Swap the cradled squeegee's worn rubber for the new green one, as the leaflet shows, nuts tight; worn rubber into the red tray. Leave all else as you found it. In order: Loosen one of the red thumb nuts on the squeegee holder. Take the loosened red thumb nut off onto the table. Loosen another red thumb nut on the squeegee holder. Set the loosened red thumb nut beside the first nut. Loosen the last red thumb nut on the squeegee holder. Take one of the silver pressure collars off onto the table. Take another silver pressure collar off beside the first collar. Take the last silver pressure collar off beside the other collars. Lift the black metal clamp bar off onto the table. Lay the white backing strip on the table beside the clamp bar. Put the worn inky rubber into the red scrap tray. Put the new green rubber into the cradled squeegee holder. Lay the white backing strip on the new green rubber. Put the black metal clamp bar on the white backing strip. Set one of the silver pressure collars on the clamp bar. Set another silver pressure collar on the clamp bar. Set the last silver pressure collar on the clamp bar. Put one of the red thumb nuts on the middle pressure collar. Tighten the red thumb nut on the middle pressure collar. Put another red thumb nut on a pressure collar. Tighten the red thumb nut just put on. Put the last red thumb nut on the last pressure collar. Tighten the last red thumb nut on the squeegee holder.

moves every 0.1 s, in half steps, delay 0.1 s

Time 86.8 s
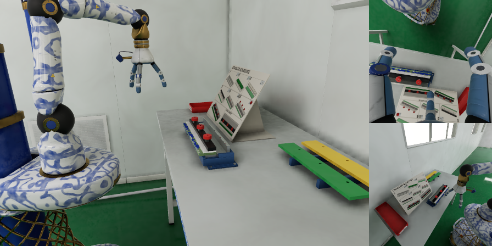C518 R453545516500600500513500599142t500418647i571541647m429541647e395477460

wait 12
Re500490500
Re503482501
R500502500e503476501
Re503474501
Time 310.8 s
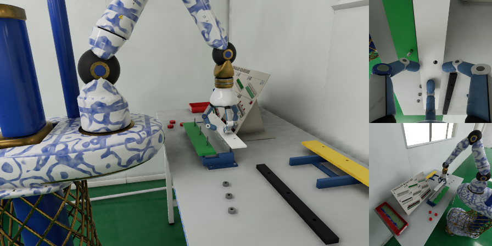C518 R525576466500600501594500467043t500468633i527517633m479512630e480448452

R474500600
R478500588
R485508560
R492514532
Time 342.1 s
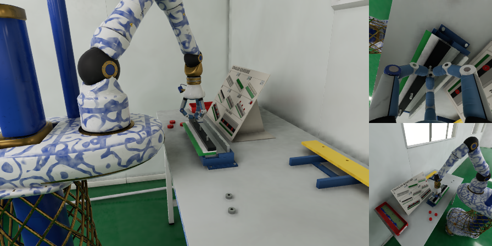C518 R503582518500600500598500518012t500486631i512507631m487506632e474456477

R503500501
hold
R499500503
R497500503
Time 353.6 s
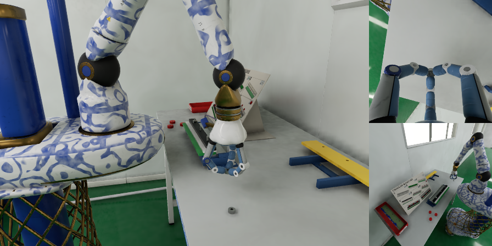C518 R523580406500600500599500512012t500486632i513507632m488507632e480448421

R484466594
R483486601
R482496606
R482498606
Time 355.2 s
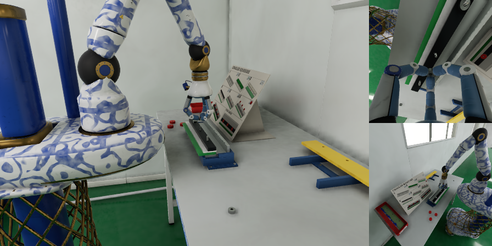C518 R508574489500600499599500512012t500486632i513507632m488507632e472446460

hold
R500504500
hold
R500500500
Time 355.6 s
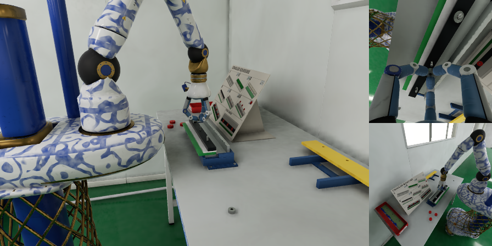C518 R507576491500600500599500512012t500486632i513507632m488507632e473447461

hold
R500502500
R502504499
R502506499
R502508499
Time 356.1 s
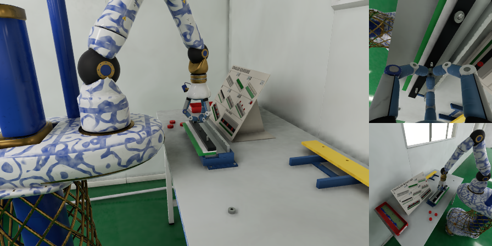C518 R508577491500600500599500512012t500486632i513507632m488507632e473448461

R502510499
R502510499
R502510499
R500510500
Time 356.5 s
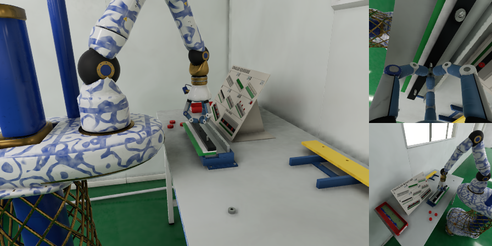C518 R508579491500600500599500512012t500486632i513507632m488507632e475449462

R500510500
R500510500
R500510500
R500510500
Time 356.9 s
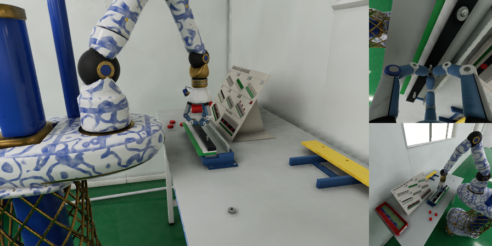C518 R508581491500600500599500512012t500486632i513507632m488507632e476450463

R499510498
R499510498
R500510500
R500510500
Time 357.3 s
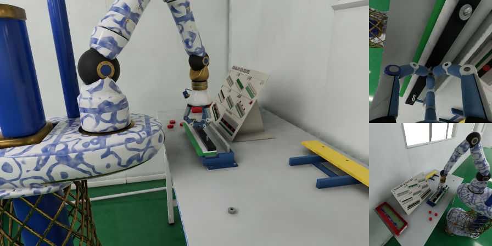C518 R508584491500600500599500512012t500486632i513507632m488507632e478451464

R500510500
R500510500
R500508500
R499506498
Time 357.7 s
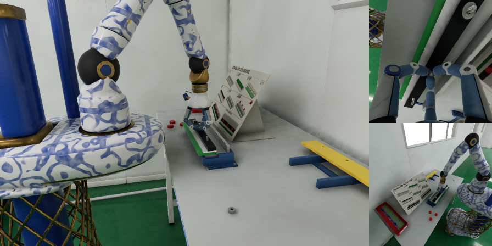C518 R508586491500600500599500512012t500486632i513507632m488507632e479452465

R499504498
Rt500504498i490497494m509495494
R502504499
hold
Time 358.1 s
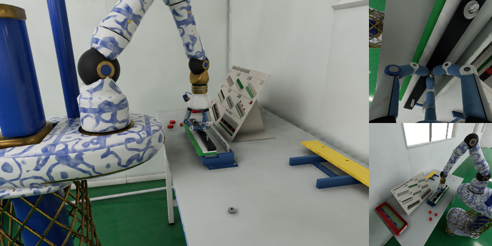C518 R508586491500600500599500512012t500486632i512507632m488507632e479453466

R500500500
R500500500
hold
hold
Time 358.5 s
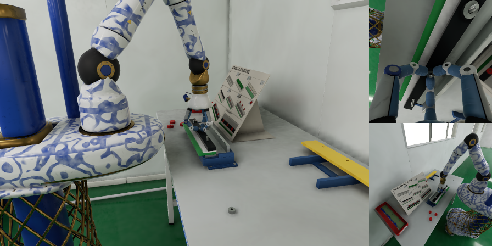C518 R508586491500600500599500512012t500486632i512507632m488507632e479453465

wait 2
R502502499500502500500t500504498i492497495m508496494
R502502499500504500500t500502499i496499498m504498498
R502502499500506500500t500499500i500499500m500500501
R499500498500506500500t500499500i501501500m499501500
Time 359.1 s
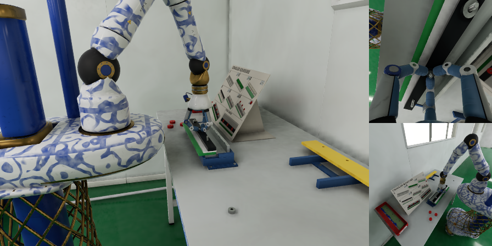C518 R508587491500600500599500510013t500485632i512507632m488507632e479453466

R500500500500506500500t500498500i501501500m498501500
R500496500500504500500t500498500i502502500
R501486497t500496500i503502500m497502500
R501474496t500494500i506503500m494504500
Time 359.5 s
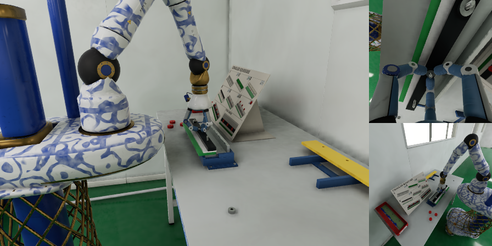C518 R508586491500600500600500507018t500483632i515509632m486508632e478452465

R502456480i505503500
R505446460t500497500
R510458431
R514482406t500499500
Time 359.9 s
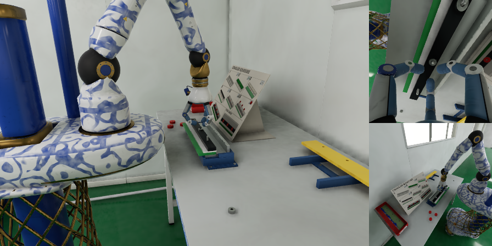C518 R509577485500600500600500507030t500477632i520512632m480511632e473446457

R514496395
R515498393
R515498393
R513500392
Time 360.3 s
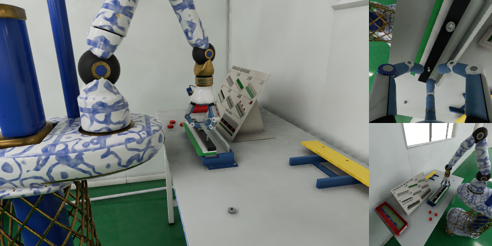C518 R512576463500600501600500507031t500477632i520512632m480512632e474444445

R513500392
R515500393
R515500393
R515500393
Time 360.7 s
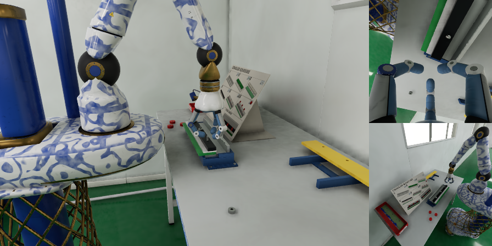C518 R515576440500600501600500507031t500477632i520512632m480512632e475443435

R515500391
R513500392
R514500394
R514500394
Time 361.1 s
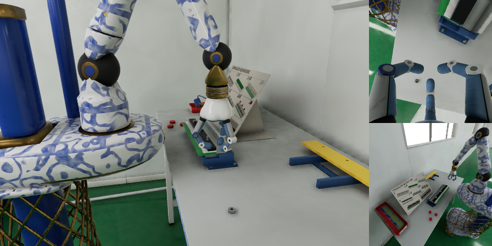C518 R519576418500600501600500507031t500477632i520512632m480512632e477445424

R514506394
R513518398
R513544411
R509568429
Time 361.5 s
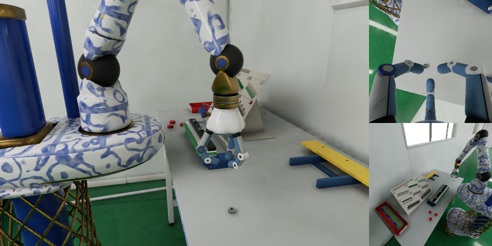C518 R522579396500600501600500507031t500477632i520512632m480512632e481450412

R506580458
R502580482
R501562496
R500538500
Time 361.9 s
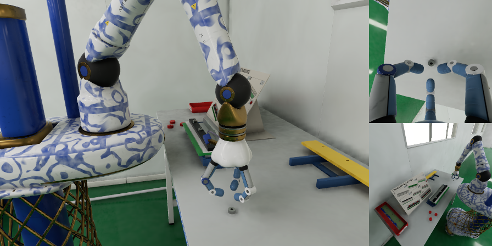C518 R523595387499600501600501507031t500477632i520512632m480512632e491461404

R501518502
R499506503
hold
hold
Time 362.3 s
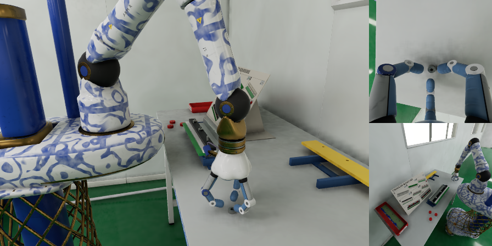C518 R523598387500600500600500507031t500477632i520512632m480512632e492462404

hold
R502502499
R502504499
R502506499
R502508499
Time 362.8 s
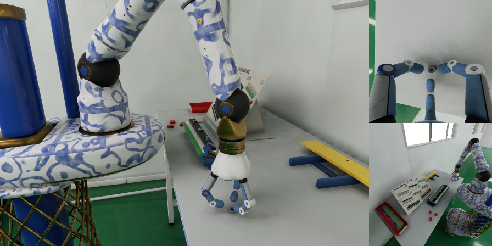C518 R523599387500600500600500507031t500477632i520512632m480512632e493463403

R502510499
R502510499
R500510500
R500510500
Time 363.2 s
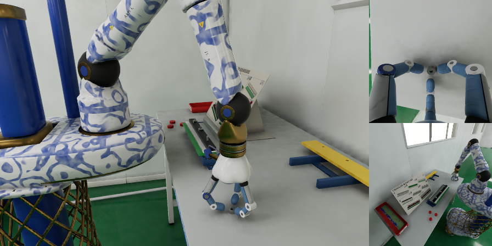C518 R523601387500600500600500507031t500477632i520512632m480512632e494465403

R500510500
R500510500
R500510500
R500500500
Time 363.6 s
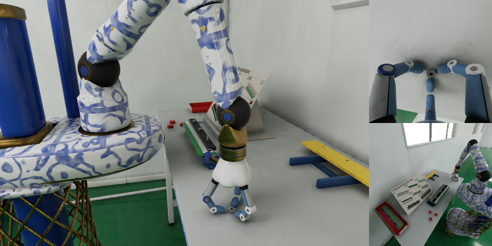C518 R523603387500600500600500507030t500477632i520512632m480511632e495466402

Rt500500501i500500501
hold
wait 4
R500500500t500505500i496497500m504498500
R500498500
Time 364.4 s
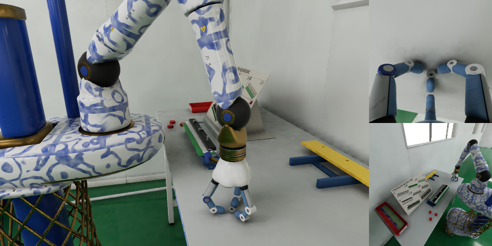C518 R523603387500600500600500507029t500478633i519511632m480511632e495466402

Ri496498500m504498500
Rt500503500i496498500m504498500
Rt500503500i496498500m504498500
Rt500504500i496498500m504498500
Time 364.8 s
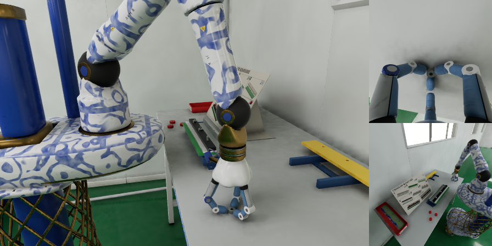C518 R523603387500600500600500507017t500483633i514508633m486509632e495466402

Rt500504500i496498500m504497500
Rt500499500i499500500m500499500
Rt500501498i496498497m503498497
Rt500504496i493496494m507496494
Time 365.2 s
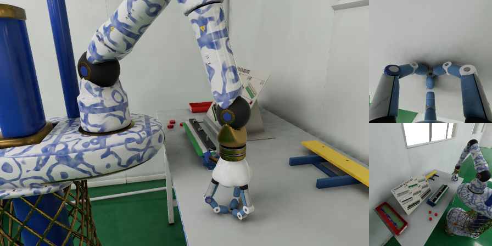C518 R523603387500600500600500507015t500484633i513507633m487507633e495466402

Rt500507496i491495494m509495494
Rt500506497m508496495
R500498500i492496495
R500488500m508496495
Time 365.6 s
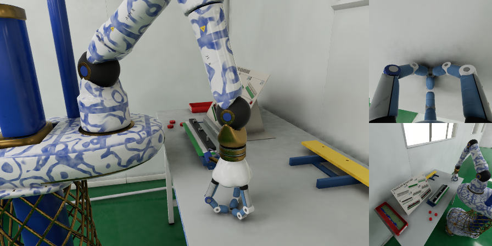C518 R523603387500600500600500507012t500486632i512507632m487507632e495466402

R500474500
R500450500
R501428502
R500410511
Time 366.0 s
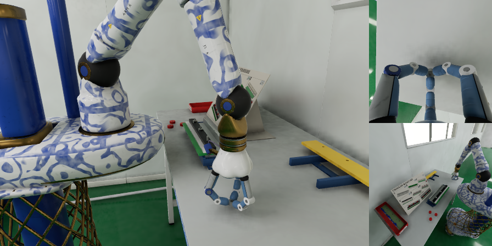C518 R524593387500600500600500507012t500486632i512507632m487507632e489459406

R498406524
R494418549
R490438574
R488464593
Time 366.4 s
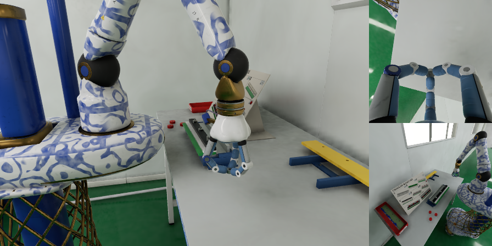C518 R522576397501600500600499507012t500486632i512507632m487507632e478447416

R487484602
R488496604
R488500604
R488500604
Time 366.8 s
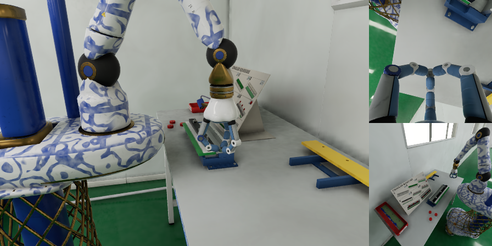C518 R519574419500600500600500506012t500486632i512507632m487507632e475444427

R486500605
R486498605
R486498606
R486500606
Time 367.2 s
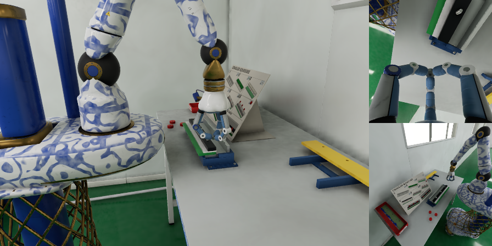C518 R516574441500600499600500506012t500486632i512507632m487507632e473443437

R488500604
R489500595
R488502581
R493510553
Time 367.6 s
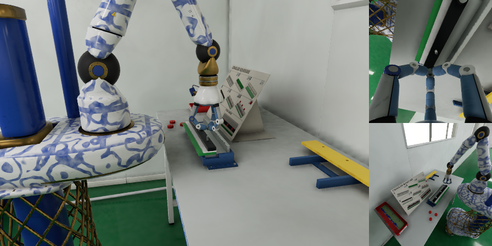C518 R514574461500600499600500507012t500486632i512507632m487507632e473443446

R497516527
R499512509
hold
hold
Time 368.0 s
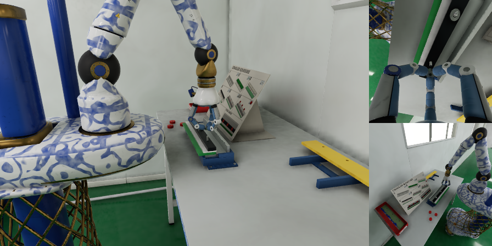C518 R513576465500600500600500507012t500486632i512507632m487507632e474444448

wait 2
R502502499
R502504499
R502508499
R502510499
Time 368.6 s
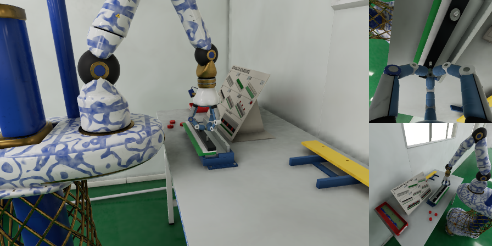C518 R513577465500600500600500507012t500486632i512507632m487507632e475445448

R502510499
R502510499
R500510500
R500510500t500504497m509497495
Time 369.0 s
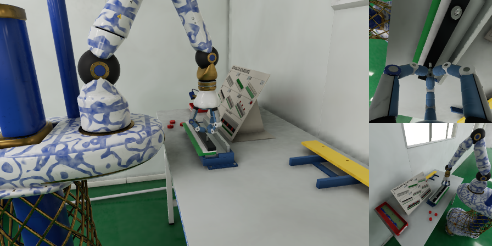C518 R514579464500600500600500507012t500486632i512507632m487507632e477446449

R500510500
R500510500
R500510500
R500510500
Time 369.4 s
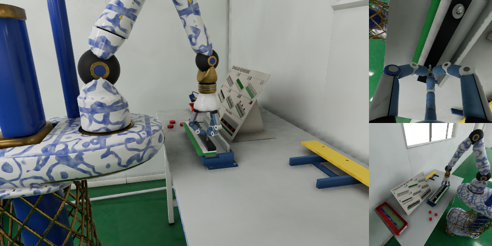C518 R514582464500600500600500507012t500486631i512506632m488508632e479447449

R500510500
R500510500
R500510500
R500510500
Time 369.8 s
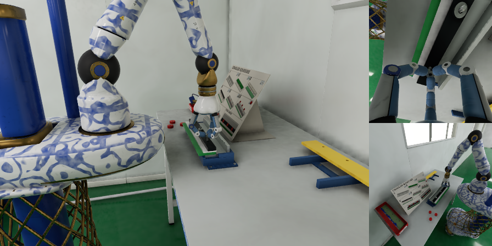C518 R514584465500600500600500507012t500485631i512506632m488508632e481449450

R500510500
R500510500
R500508500
R501506497
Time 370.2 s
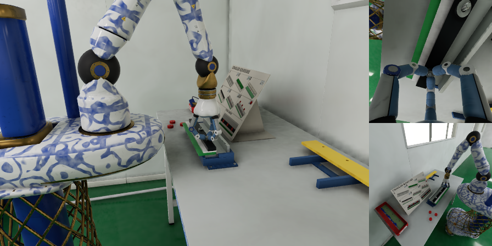C518 R514586465500600500600500507012t500485631i512506632m488508632e483450451

R501504497t500505498i491497494m507495495
hold
R502502499
R503502501
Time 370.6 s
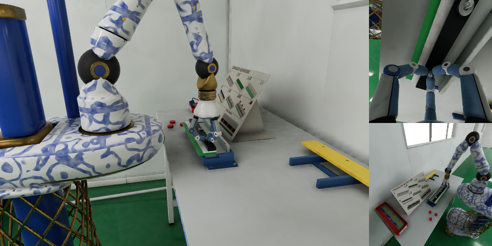C518 R514587464500600500600500507012t500485632i512506632m488507631e483450451

R501502502
hold
R498502501
R497502499
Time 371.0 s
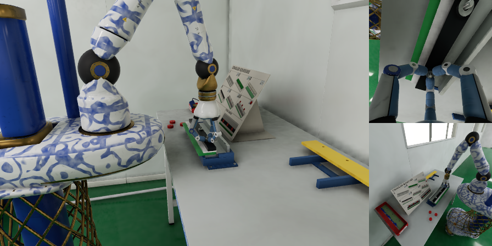C518 R514587465500600500600500507012t500485632i512506631m488507632e484450451

R499502498
hold
R502500499
hold
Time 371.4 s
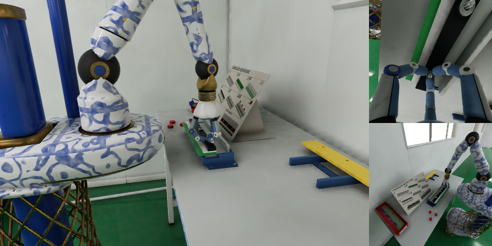C518 R514587464500600500600500507012t500485632i512507631m487507632e484450451

hold
R500500500500504500500t500504498i494497496m506498496
R500500500500506500500t500501499i498499499m502499499
R500500500500506500500t500499500i501500500m499500500
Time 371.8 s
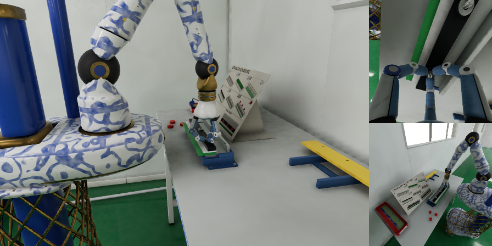C518 R514587464500600500600500504013t500485632i512507632m487507632e483450451

R502500499500504500500t500499500i501501500m499500500
R500500500500504500500t500498500i501501500m498501500
R500498500500506500500t500498500i502502500m498501500
R500486500t500494500i505504500m495503500
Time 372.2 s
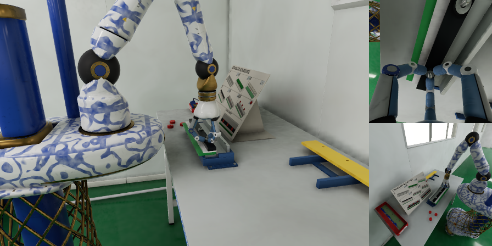C518 R514587464500600500600500501017t500482632i514508632m485508632e483450452

R499472503500498500500t500498500i503502500m498502500
R493454517500492500500t500494500i507504500m494504500
R487444536500486500500t500492501i508504501m493505501
R476456566500480500500m493504501
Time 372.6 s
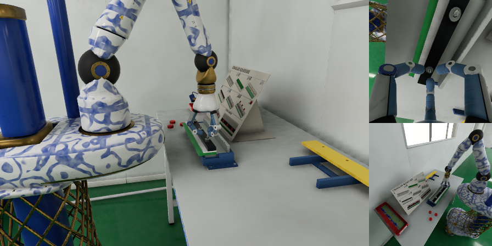C518 R512578468500600500600500506032t500475632i521512632m479512632e476446450

R468478590500474500500t500496500
R466494603500470500500i502501500
R465500606500468500500
R462500604501464502500
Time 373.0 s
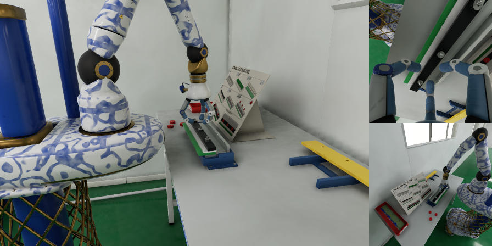C518 R505576488501600499596499526041t500471633i525514633m475514633e471446458

R462500604501462502500
R464500602503462501500
R464500602502460499500
R462500604502460499500
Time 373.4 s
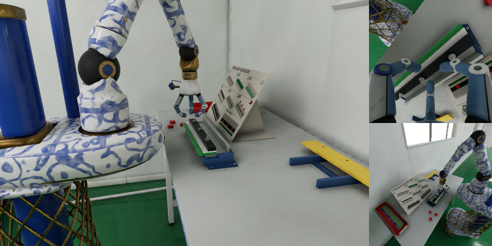C518 R497575510500600499585500553041t500471632i525514633m475514633e471449468

R462500604502460499500
R464500604502458499500
R464500602501460502500
R464500602501460502500
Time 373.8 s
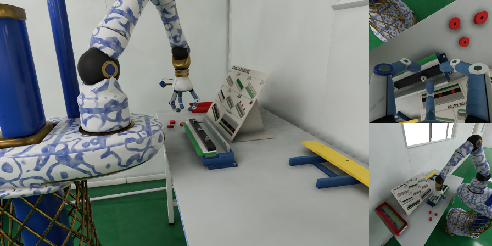C518 R489575532500600499566501575041t500471632i525514633m475514633e471455479

R464502604502462499500
R464504604502464499500
R464510602502466499500
R469532592502468499500
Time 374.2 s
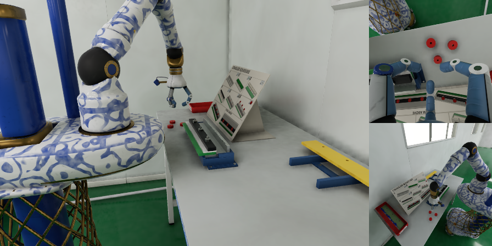C518 R482576554500600499543501590041t500471632i525514633m475514633e470465491

R472556578502470499500
R482574551502476499500
R491578529502482499500
R497562510504488499500
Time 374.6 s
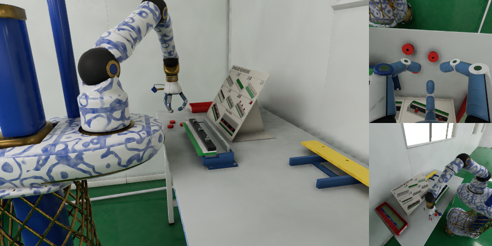C518 R477590566500600499526501597041t500471632i525514633m475514633e470480502

R501540502502492499500
R501518497
R499506498
hold
